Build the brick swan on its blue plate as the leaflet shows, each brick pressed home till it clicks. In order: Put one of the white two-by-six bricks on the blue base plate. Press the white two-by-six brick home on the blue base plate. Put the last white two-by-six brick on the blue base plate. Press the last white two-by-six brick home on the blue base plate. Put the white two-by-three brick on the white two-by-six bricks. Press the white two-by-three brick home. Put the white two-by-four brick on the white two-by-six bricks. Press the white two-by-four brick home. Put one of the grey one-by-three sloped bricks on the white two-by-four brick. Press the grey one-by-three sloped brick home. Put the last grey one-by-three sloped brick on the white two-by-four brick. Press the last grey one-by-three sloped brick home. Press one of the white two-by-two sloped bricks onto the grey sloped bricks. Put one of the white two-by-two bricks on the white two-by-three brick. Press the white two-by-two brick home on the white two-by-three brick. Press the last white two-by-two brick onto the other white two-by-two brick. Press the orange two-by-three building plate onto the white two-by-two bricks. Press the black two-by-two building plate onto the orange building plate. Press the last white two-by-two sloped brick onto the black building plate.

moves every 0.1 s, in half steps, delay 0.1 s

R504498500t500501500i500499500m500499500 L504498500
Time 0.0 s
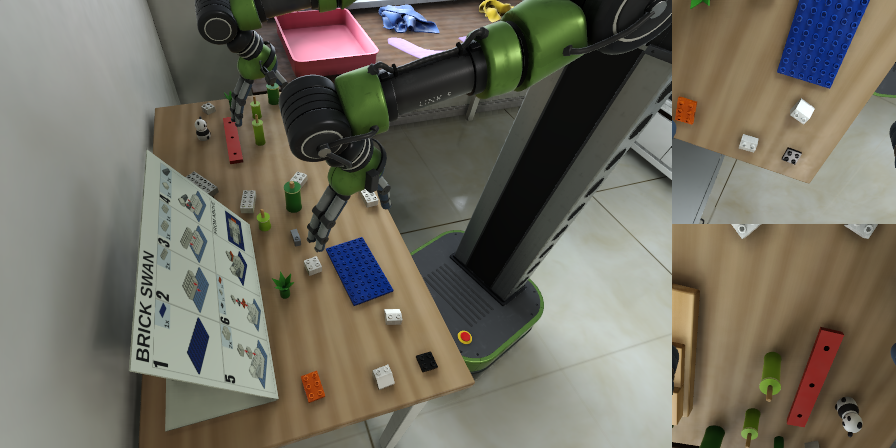C549 R459626450500600500418500443126t500425646i512574647m488574647e526545455 L509617354500600500582500558126t500575645i512426647m488426647e575531360

R502496498500500504500t500509500i500491500m500491500 L504498500498496502500
R498494496497502512500t500505502i500497501m500497501 L504500500495490506500
R493488487493510525500t500515504i500489503m500489503 L510504499490482513500
R490478479487520541500t500503499i500497499m500497499 L520504500487474523500
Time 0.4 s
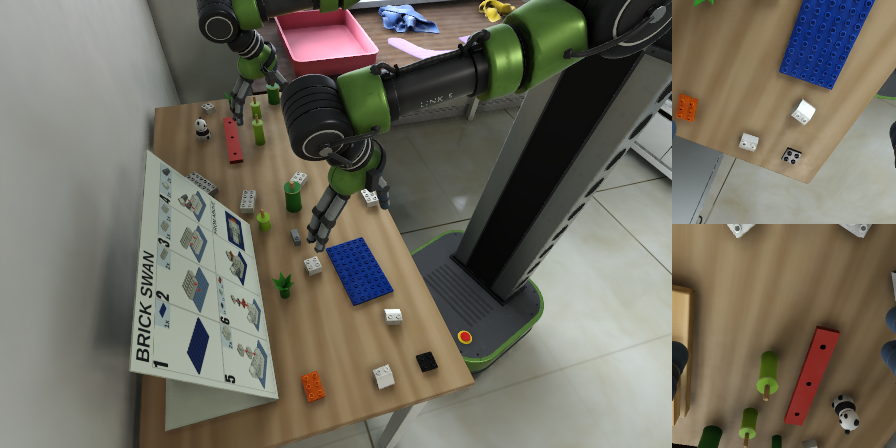C549 R458626450495600498417495444119t500432648i512568648m488568648e530547456 L509618354498600497579503561126t500575645i512426647m488426647e578534361

R487468470483532546500t500500498i500498499m500498499 L536496502484470530500
R490462467481546542500t500497497i500501498m500501498 L558484503484474534500
R490460465478556534500t500503500i500498500m500498500 L576476503486480537500
R488458460477568524500t500501499i500499499m500499499 L596470503486490539500
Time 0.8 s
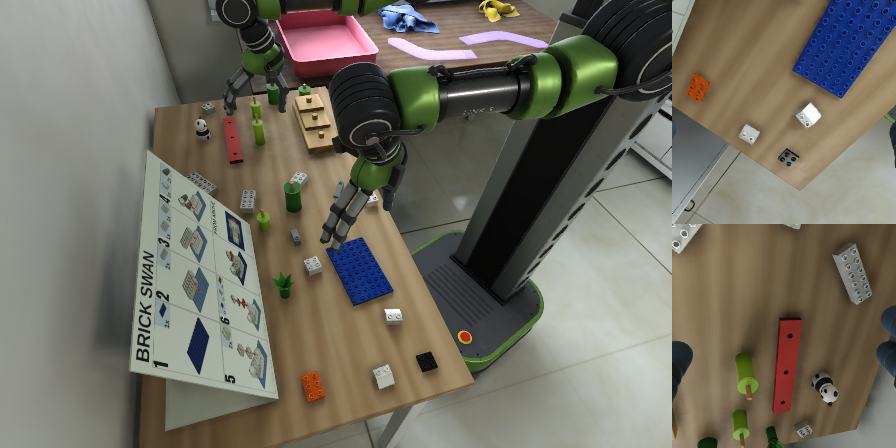C549 R455620444469595493411469466113t500435646i512564647m488564647e541554458 L516616354481597487566523571126t500575645i512426647m488426647e600551366

R483454456472584513500t500509501i500494501m500494501 L625464502488500539500
R480450449472596501500t500499499i500500499m500500499 L651458501490510537500
R478448449471604487500 L669456499492516533500
R478444447473604473500 L675456500495516528500
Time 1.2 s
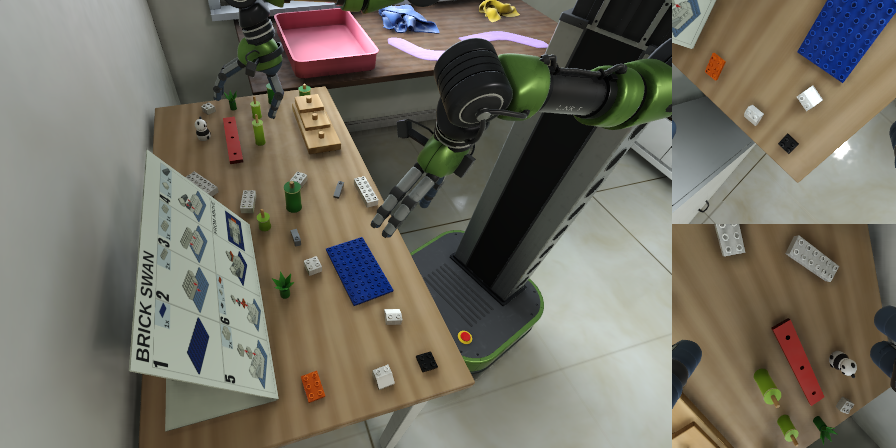C549 R451613436463593497409464520107t500438646i512562647m488562647e541553458 L538610354460590482561541568126t500575645i512426647m488426647e634562373

R474438445476602459500t500498500 L673458500498512520500
R470434444483594454500i500501500m500501500 L663460500500506516500
R468432442489582454500 L643464500501502512500
R472440448494564463500 L615470499499500508500
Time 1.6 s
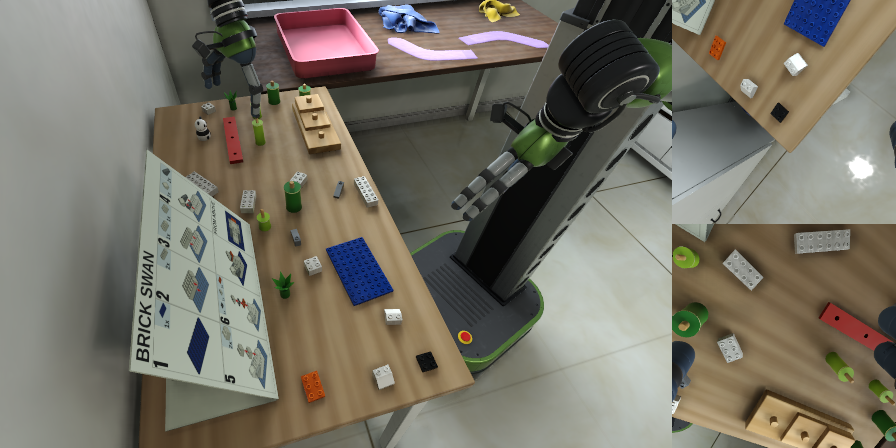C549 R447602427486599501429489570111t500435646i512563646m488563646e527545455 L566603354449585484560548565126t500575645i512426647m488426647e663560383

R480452460497544473500 L583478499
R489468473498526486500 L552486500500500502500
L528494501
R501492494500504498500
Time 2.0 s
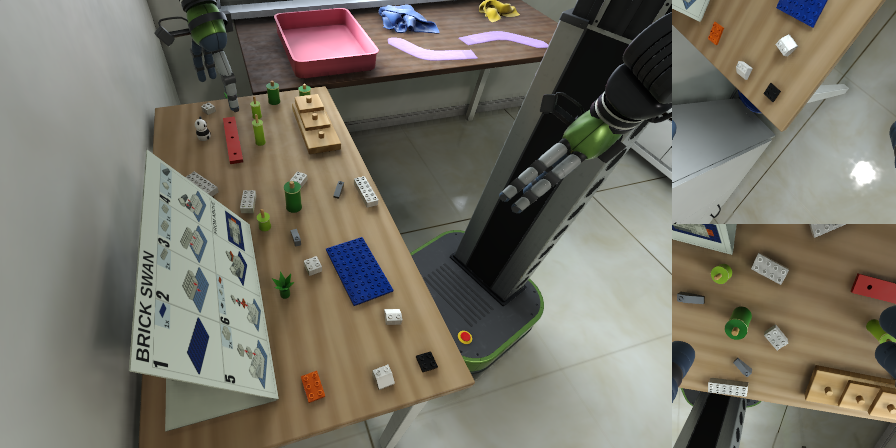C549 R444596422498600502443498582111t500436646i512564646m488564646e520540453 L576600354447584484559549564126t500575645i512426647m488426647e672557389

hold
hold
hold
hold
hold
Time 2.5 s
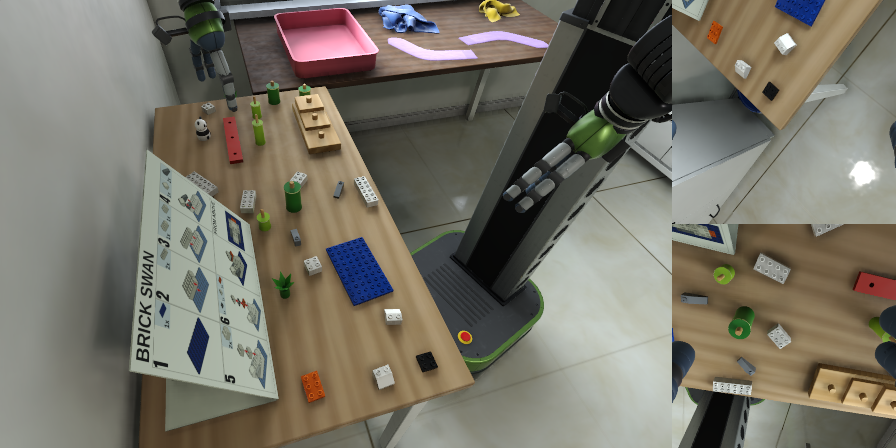C549 R444596421499600502444498583111t500436646i512564646m488564646e519539453 L577600354447584484559549564126t500575645i512426647m488426647e673556389

L504498500
R504498500
hold
R504498500
L504500498
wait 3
B499496503
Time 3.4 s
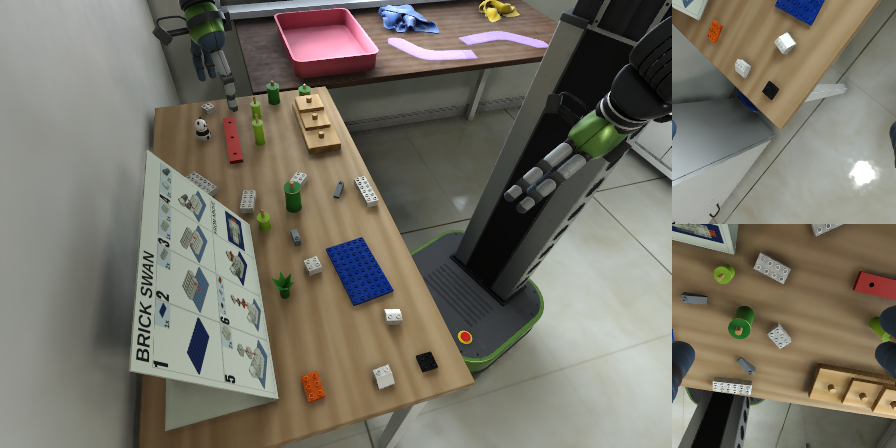C549 R444596421499600502444498583111t500436646i512564646m488564646e520539453 L577600354447584484558549565126t500575645i512426647m488426647e673556390

B498487507
B496476513
B494466519
L497496512 B492457524
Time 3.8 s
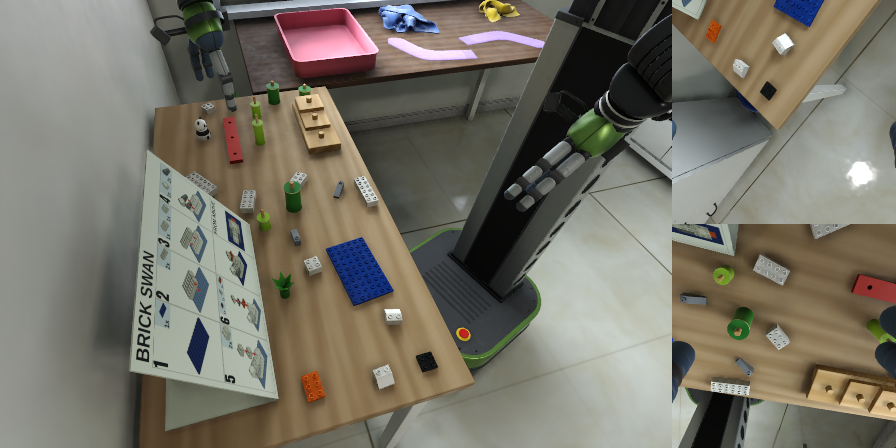C549 R443596421499600502443497582111t500436646i512564646m488564646e517539455 L577600356448584483557549566126t500575645i512426647m488426647e672556395

B491450528
R499498506 B491444531
B490440534
B490438535
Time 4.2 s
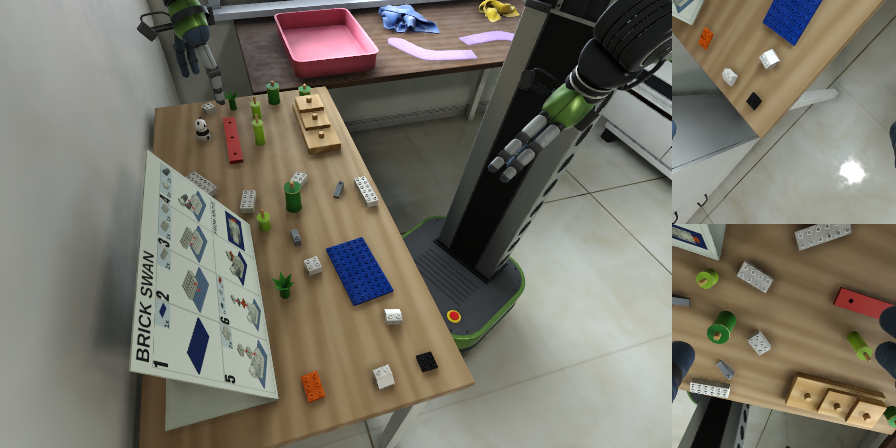C549 R435596426499600502436498577111t500436646i512564646m488564646e506539465 L574600373449583479552549570126t500575645i512426647m488426647e666556417

B490438535
B491439534
B491442533
B491447531
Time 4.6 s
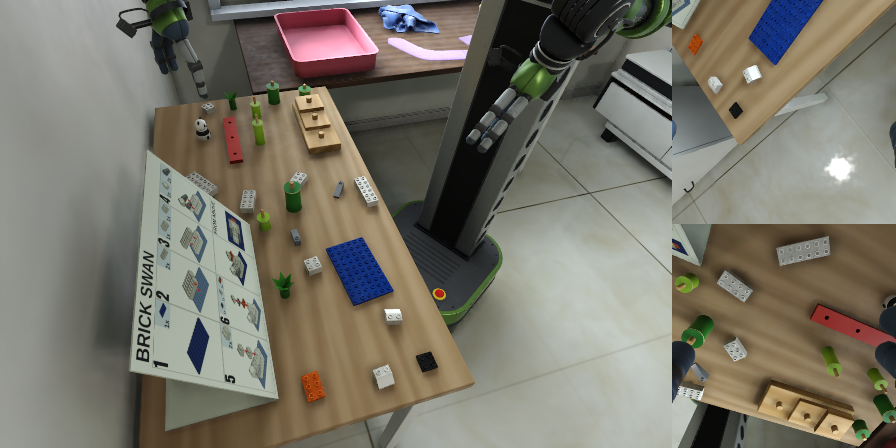C549 R422596430499600502428498569111t500436646i512564646m488564646e488539478 L567600393452584473543549575126t500575645i512426647m488426647e652556451

B492453527
B493461522
B495470517
B496480512
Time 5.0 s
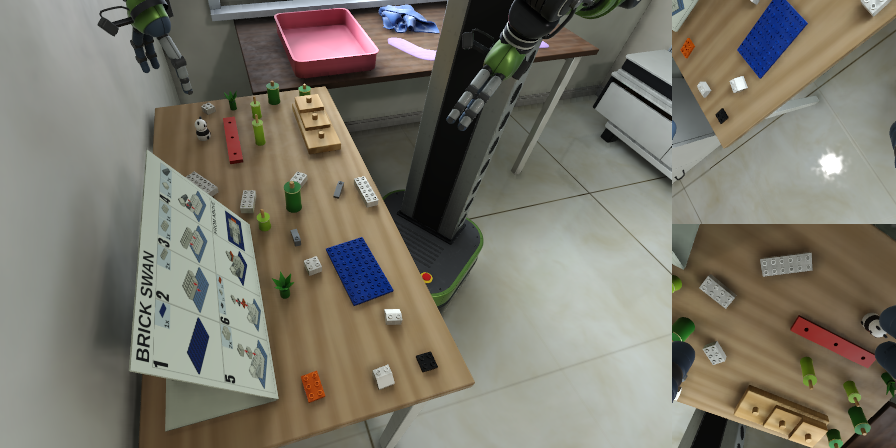C549 R414596433499600501423498563111t500436646i512564646m488564646e477539484 L561600406454584469538549578126t500575645i512426647m488426647e643556469

B498490506
hold
hold
hold
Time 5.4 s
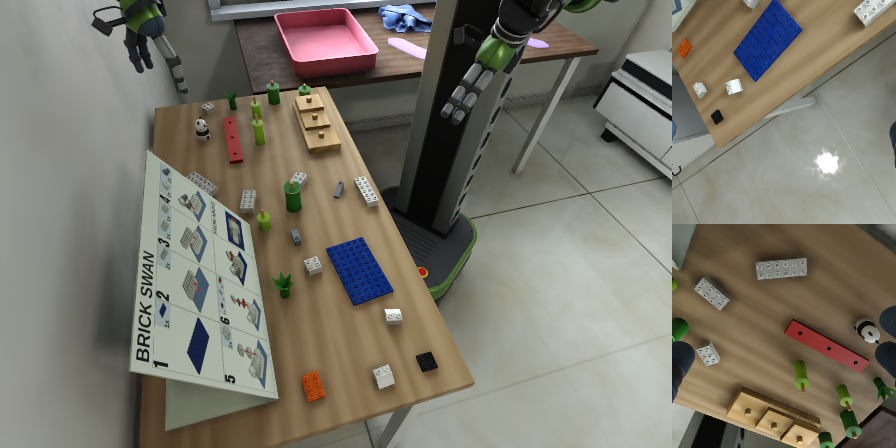C549 R413596432499600501422498562111t500436646i512564646m488564646e476539485 L560600409455584469536549579126t500575645i512426647m488426647e641556471

hold
hold
hold
hold
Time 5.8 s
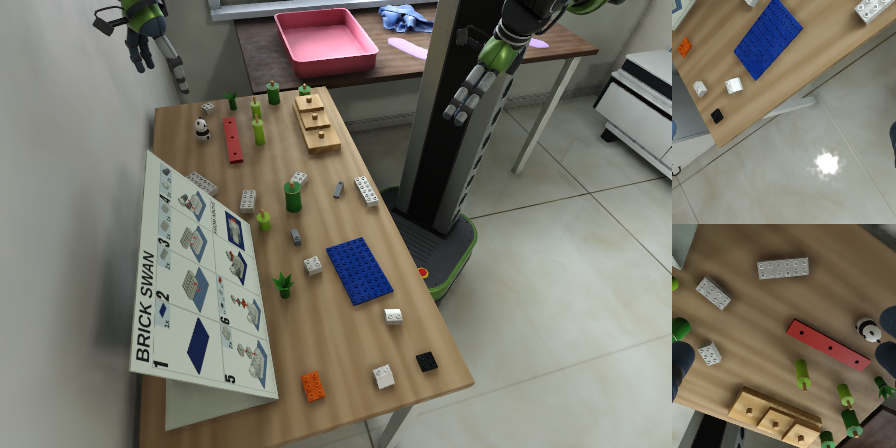C549 R414596432498600502422498562111t500436646i512564646m488564646e476539485 L561600408455584469536549579126t500575645i512426647m488426647e642556471

hold
hold
hold
R504500500 L504502500
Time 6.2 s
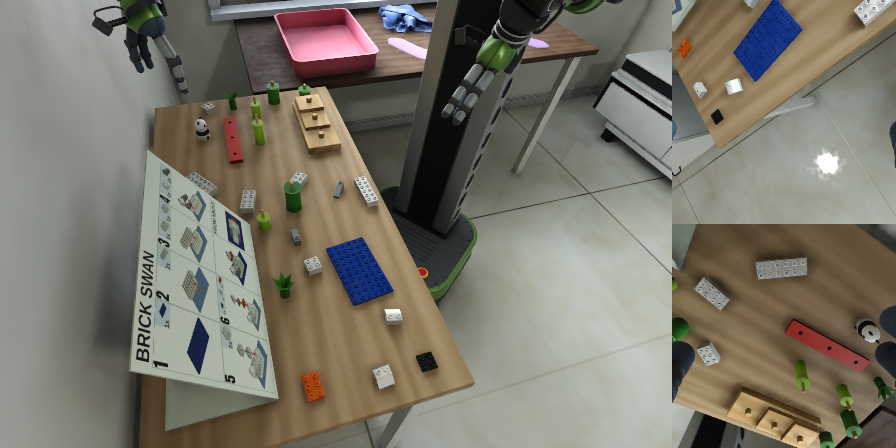C549 R413596432499600501422498562111t500436646i512564646m488564646e476539485 L560600408455584469536549579126t500575645i512426647m488426647e641556471

R502510502e498510500 L502510502e498512498
R502522502e498522500 L502522502e498524498
R502534502e498536500 L502536502e498538498
R502544500e498544498 L502546500e498546498
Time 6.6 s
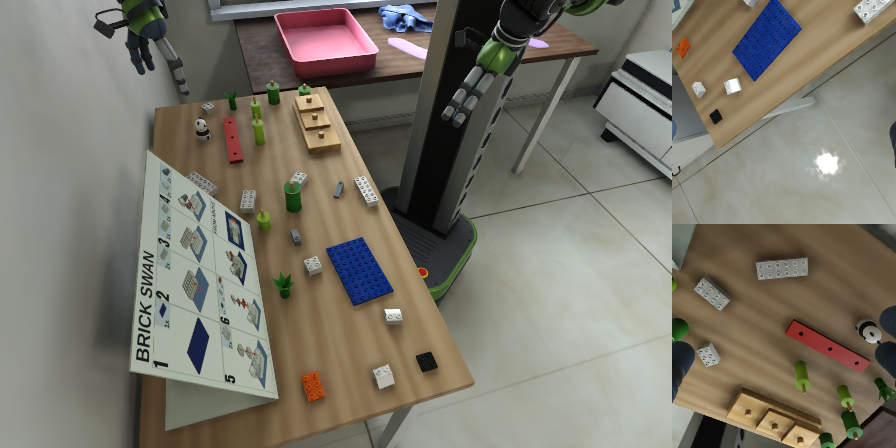C549 R413598432498600501422498562111t500436646i512564646m488564646e476541485 L561601408455584469536549579126t500575645i512426647m488426647e641557471

R502556500e498548498 L502556500e498552500
R502562500e498552498 L502564500e500554500
R502560500e498554500 L502560500e500554500
R502554500e500554500 L502556502e498554500
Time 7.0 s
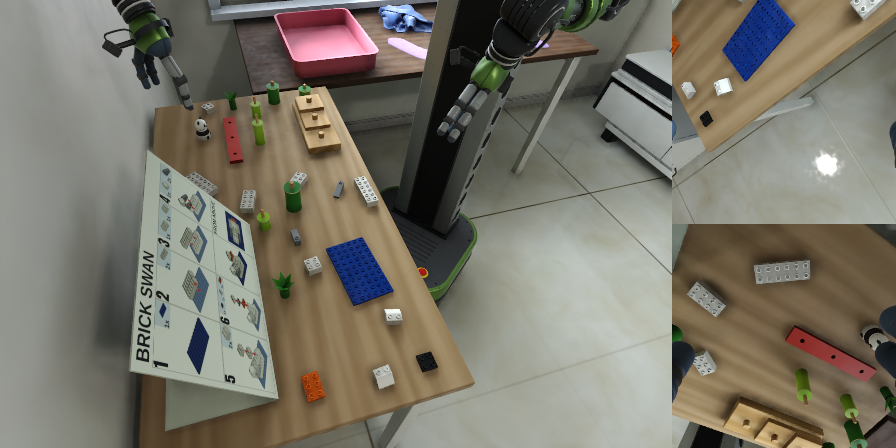C549 R413608432499600502422498562111t500436646i512564646m488564646e476551485 L560612408455584469536549579126t500575645i512426647m488426647e642568471

R504550502e500552500 L502552502e498554500
R504550502e500552500 L504552502e498552500
R504550502e498550500 L504550500e498552500
R502548500e498550498 L502548500e498552500
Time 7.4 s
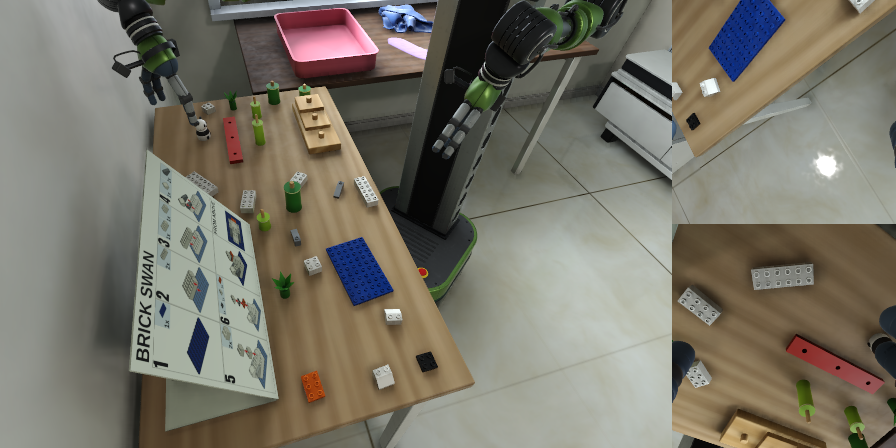C549 R413617432499600501422498562111t500436646i512564646m488564646e476560485 L561621408455584469536549579126t500575645i512426647m488426647e642577471

R502550500e498550498 L502550500e498554498
R502552500e498552498 L502554500e498554498
R502550500e498552498 L502552500e498554498
R502550500e498552500 L502552500e498554498
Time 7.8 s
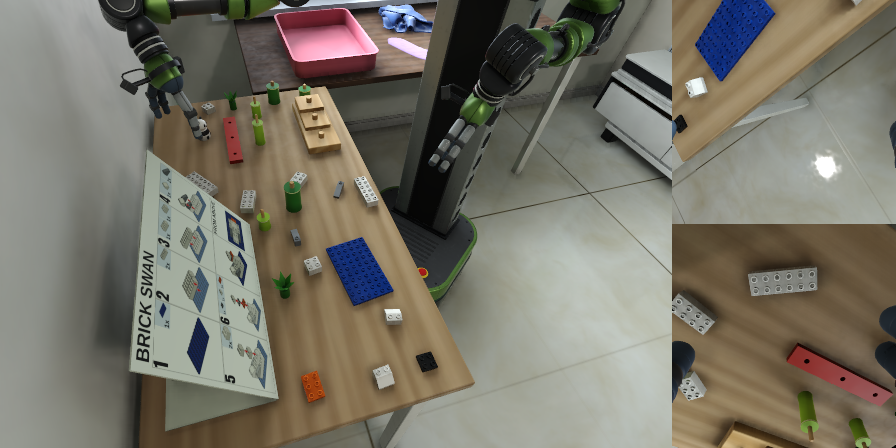C549 R413626432499600501422498562111t500436646i512564646m488564646e476569485 L561630408455584469536549579126t500575645i512426647m488426647e642586471

R502550500e498552500 L502552500e498554498
R502552500e498552500 L502554500e498554500
R502552502e498552500 L502552500e498554500
R502548502e498552500 L502550502e498554498
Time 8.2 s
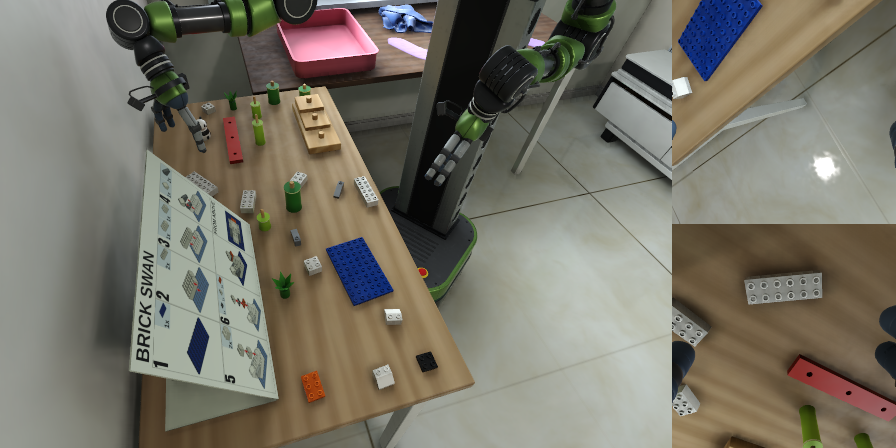C549 R413635432499600501422498562111t500436646i512564646m488564646e476578485 L561639408455584469536549579126t500575645i512426647m488426647e641595471

R502548502e500552500 L502550502e498554498
R504550500e500552500 L502552502e498554498
R504550500e500552498 L502552500e498554500
R502550500e498552498 L502550500e498554500
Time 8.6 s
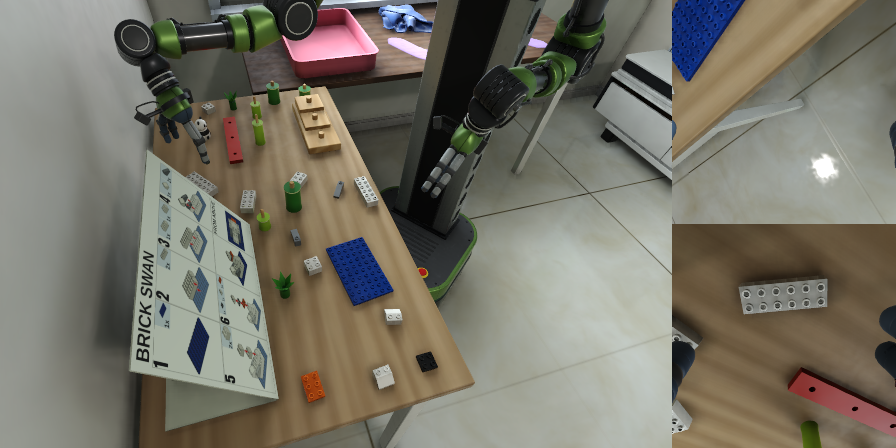C549 R413644432499600501422498562111t500436646i512564646m488564646e476587485 L561648408455584469536549579126t500575645i512426647m488426647e642604471

R502544500e498552498 L502546500e498554498
R502536500e498548500 L502536500e498552498
R502524500e498536500 L502524500e498538498
L502512500
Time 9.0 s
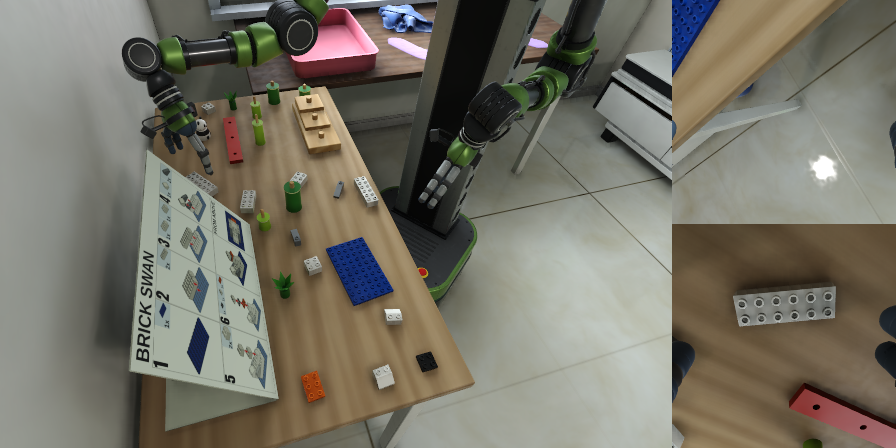C549 R413651432499600501422498562111t500436646i512564646m488564646e476595485 L561655408455584469536549579126t500575645i512426647m488426647e641612471

hold
hold
R502500502
R503508506
R503518512498502500500
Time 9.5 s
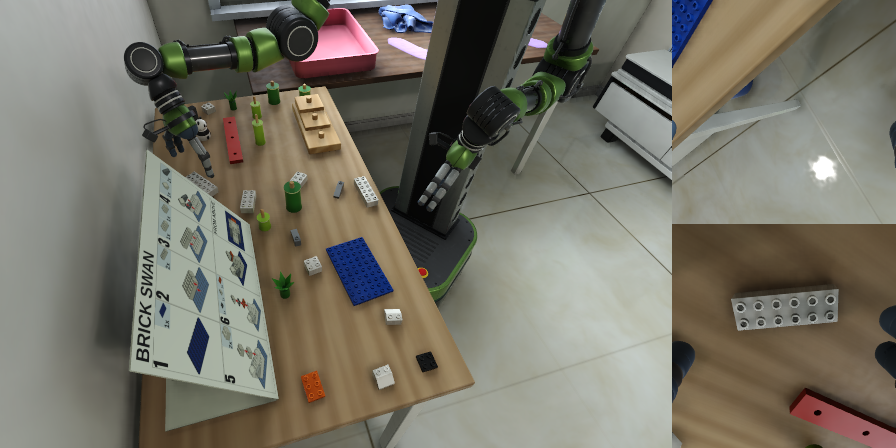C549 R413653432498600501422498562111t500436646i512564646m488564646e476596485 L561656408455584469536549579126t500575645i512426647m488426647e641613471

R503530512
R503540508
R504554502
R504564500
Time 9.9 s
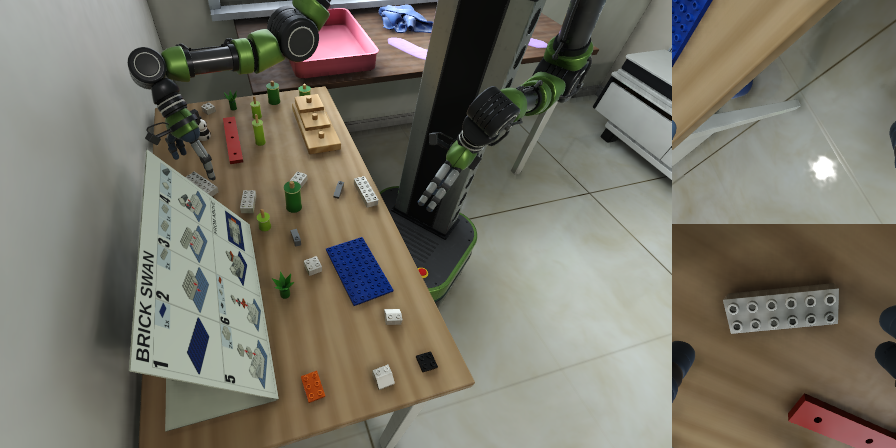C549 R413658434499600501422499563111t500436646i512564646m488564646e476597486 L561656408455584469536549579126t500575645i512426647m488426647e641613471

R502566500
R502558500
R502544502
R502528502
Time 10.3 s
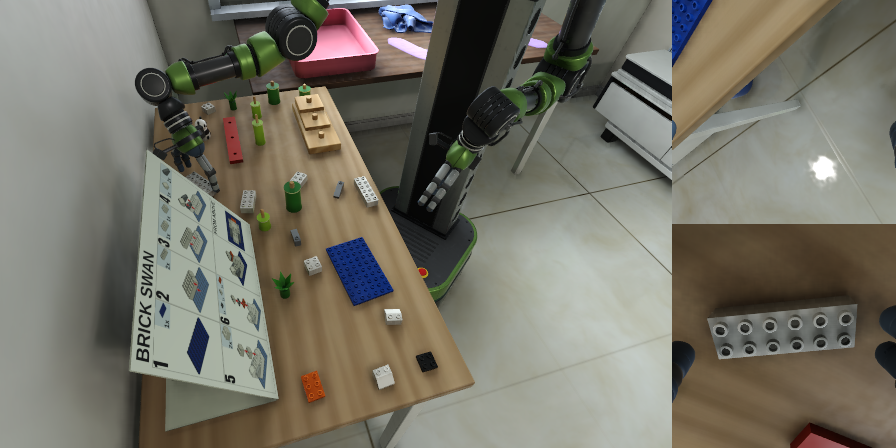C549 R413669434499600501422499563111t500436646i512564646m488564646e475595485 L561656408455584469536549579126t500575645i512426647m488426647e641613471

R502514500
hold
R502500500
hold
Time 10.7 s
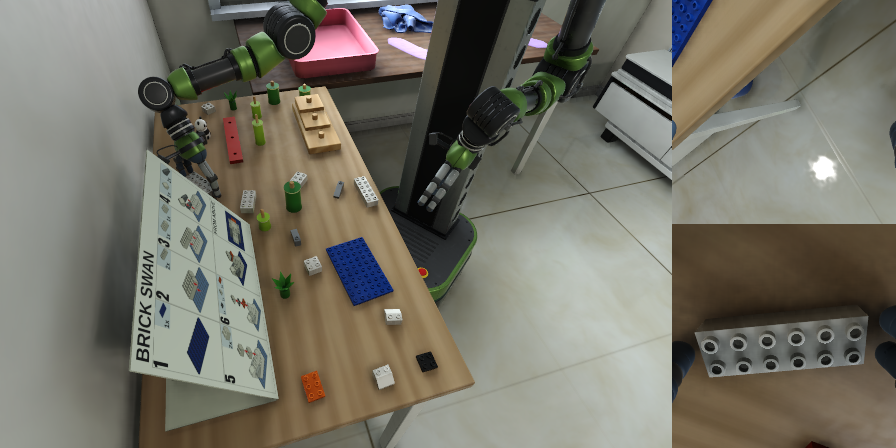C549 R413672434499600501422499563111t500436646i512564646m488564646e474595485 L561656408455584469536549579126t500575645i512426647m488426647e641613471

hold
Rt500505500i500494500m500494500
hold
Ri500494500m500494500
Rt500504500i500494500m500494500
Rt500504500i500494500m500494500
Rt500504500i500494500m500494500
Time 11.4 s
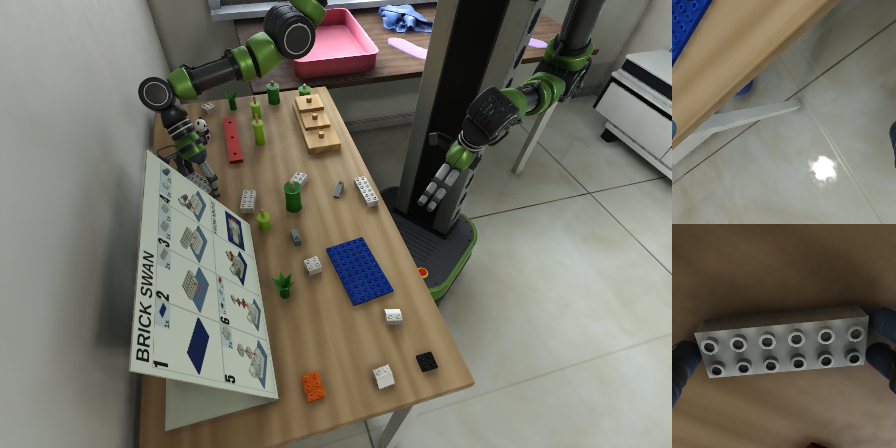C549 R413672434499600501422499563098t500441646i512556646m488556646e474595485 L561656408455584469536549579126t500575645i512426647m488426647e641613471

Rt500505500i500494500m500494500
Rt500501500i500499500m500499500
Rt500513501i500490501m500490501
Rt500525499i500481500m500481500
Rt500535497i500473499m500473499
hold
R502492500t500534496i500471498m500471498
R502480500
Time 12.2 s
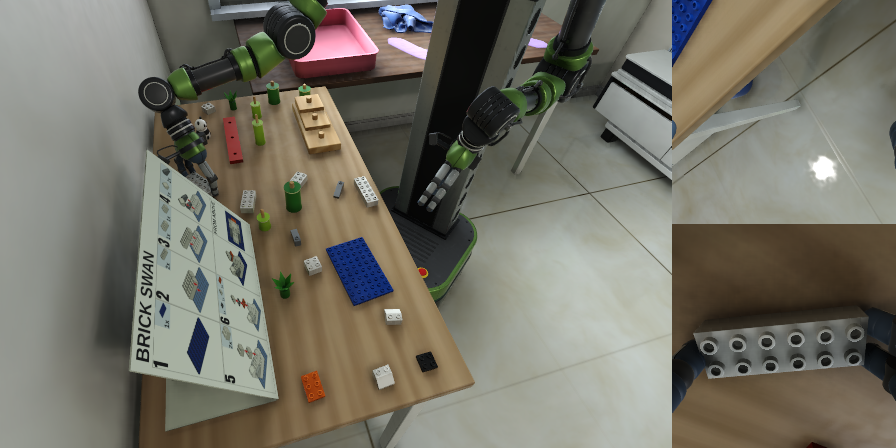C549 R413672434499600501422499563089t500446645i512552646m488552646e474595485 L561656408455584469536549579126t500575645i512426647m488426647e641613471

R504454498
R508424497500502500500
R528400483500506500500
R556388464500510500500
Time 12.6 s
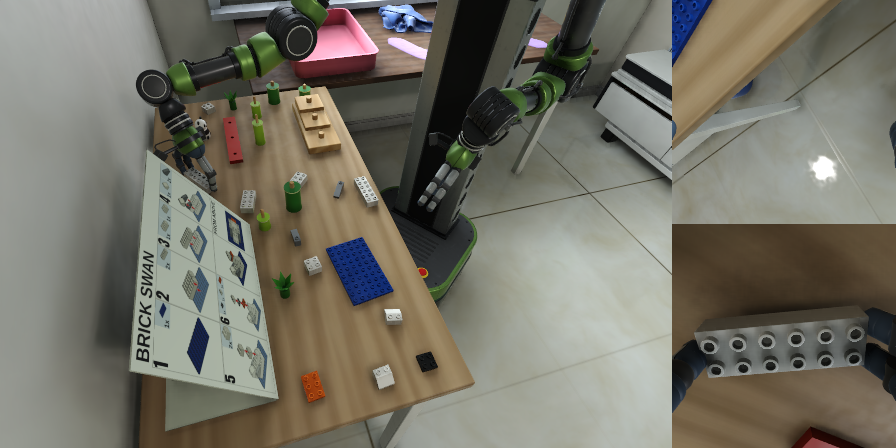C549 R414663433499600500423499563089t500446645i512552646m488552646e477597486 L560656408455584469536549579126t500575645i512426647m488426647e641613471

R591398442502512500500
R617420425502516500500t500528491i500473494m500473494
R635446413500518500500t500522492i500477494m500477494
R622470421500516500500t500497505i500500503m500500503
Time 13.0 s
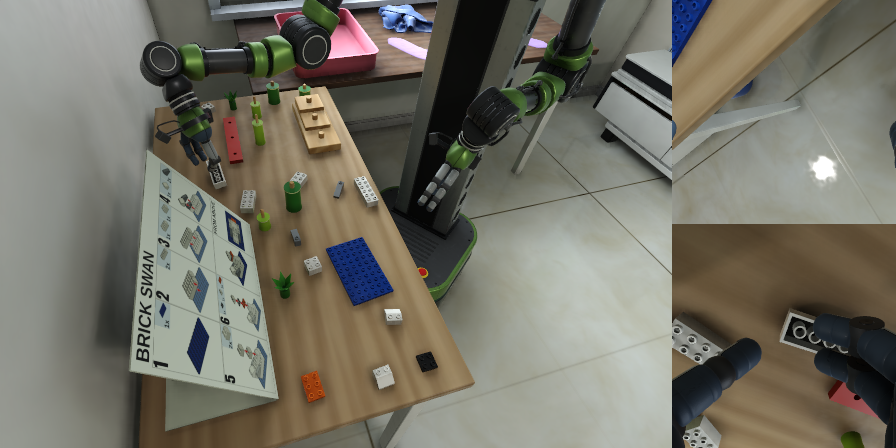C549 R428648424498600501428498569016t500485639i512518643m488518643e488604484 L561656408455584469536549579126t500575645i512426647m488426647e641613471

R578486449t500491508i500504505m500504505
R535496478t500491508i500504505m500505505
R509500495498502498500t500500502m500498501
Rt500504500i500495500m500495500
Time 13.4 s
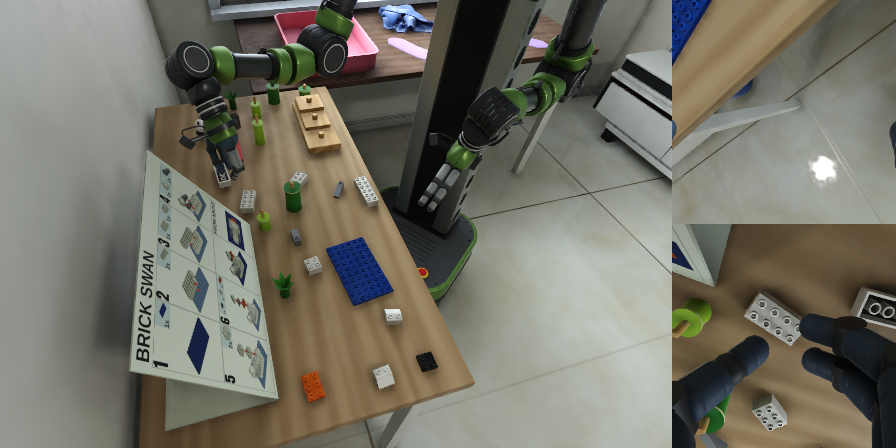C549 R441645415498600502432497573019t500482645i512517647m488517647e494606483 L561656408455584469536549579126t500575645i512426647m488426647e641613471

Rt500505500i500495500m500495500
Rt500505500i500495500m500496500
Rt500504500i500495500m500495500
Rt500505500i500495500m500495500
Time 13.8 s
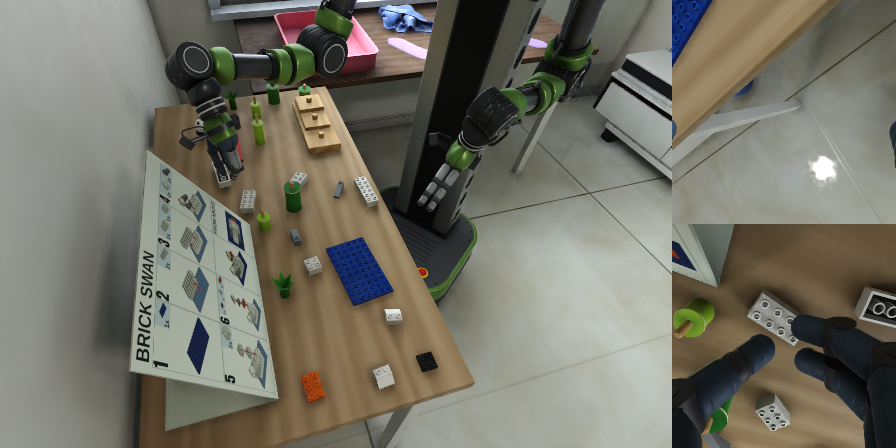C549 R441645415499600501432498573008t500487645i512512647m488512646e494606483 L561656408455584469536549579126t500575645i512426647m488426647e641613471

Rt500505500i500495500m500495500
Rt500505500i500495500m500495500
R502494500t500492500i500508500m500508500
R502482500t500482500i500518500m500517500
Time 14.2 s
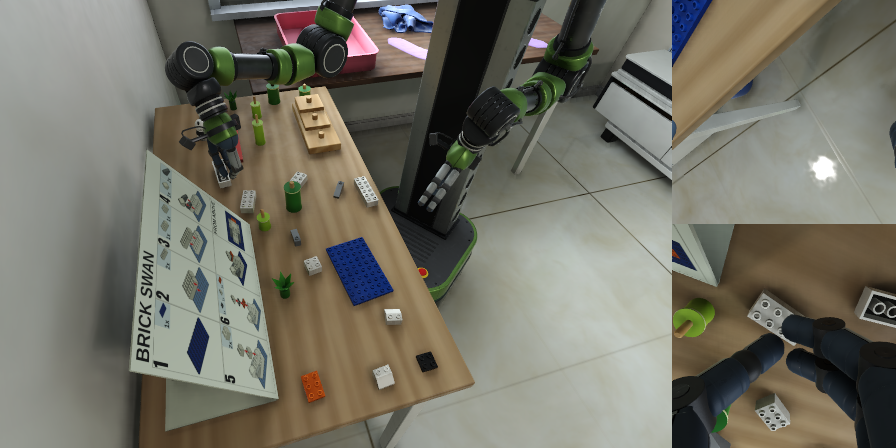C549 R441645415499600501432498573000t500492645i512507647m488507647e494606483 L561656408455584469536549579126t500575645i512426647m488426647e641613471

R499466508500502502500t500474500i500526500m500525500
R493450525497506506500t500472500i500529500m500527500
R482456554494514513500t500472500i500529500m500529500
R467490593488524521500t500472500i500529500m500529500
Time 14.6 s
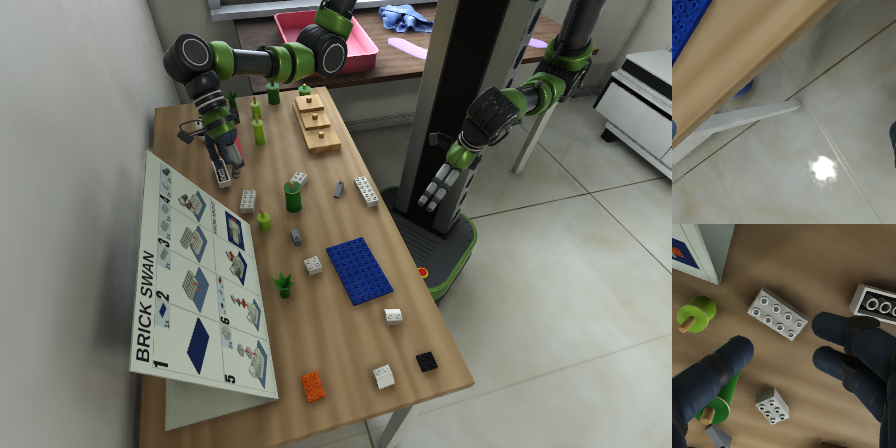C549 R440640417497600500433498575052t500464646i512533647m488533647e494607485 L561656408455584469536549579126t500575645i512426647m488426647e641613471

R458534620483534528500t500477499i500524499m500525499
R455570632476538532500t500485499i500516499m500516499
R458588622476538532500
R467596595479532528500t500497500
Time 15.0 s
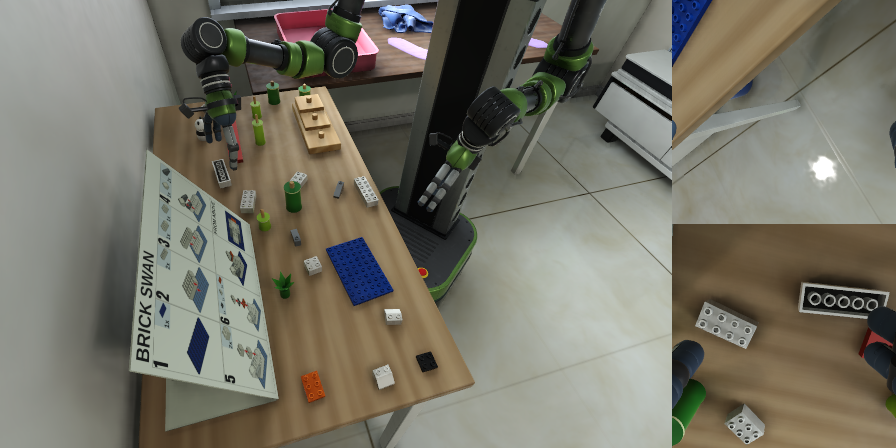C549 R433645436481598491449498586105t500438645i512560647m488560647e507615502 L561656408455584469536549579126t500575645i512426647m488426647e641613471

R479592564486524521500
R490574533
R496550516497506506500
hold
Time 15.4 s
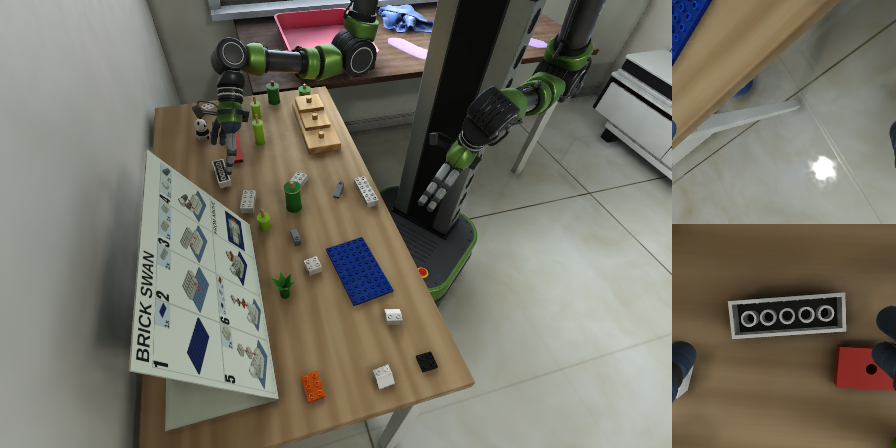C549 R429660446469594487461500592109t500436645i512562647m488562646e516618508 L561656408455584469536549579126t500575645i512426647m488426647e641613471

R502510502
hold
hold
hold
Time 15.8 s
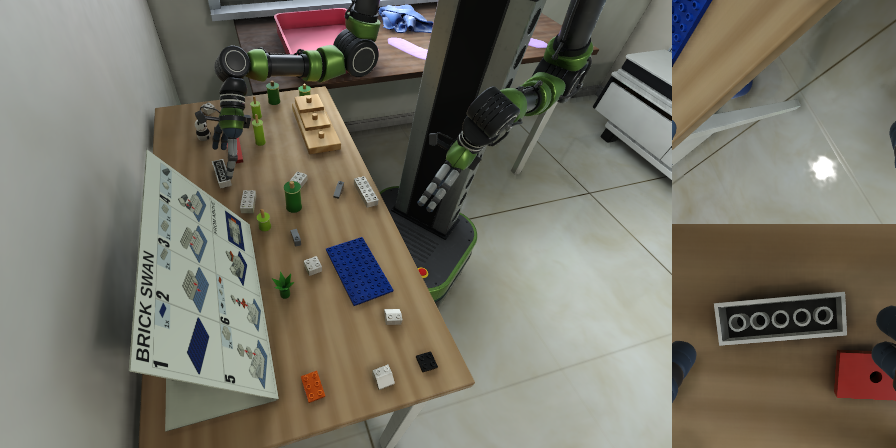C549 R429662446469594487461500592109t500436645i512562647m488562646e516618508 L561656408455584469536549579126t500575645i512426647m488426647e641613471

R498506498
R494516495500502502500
R491528493
R489534493
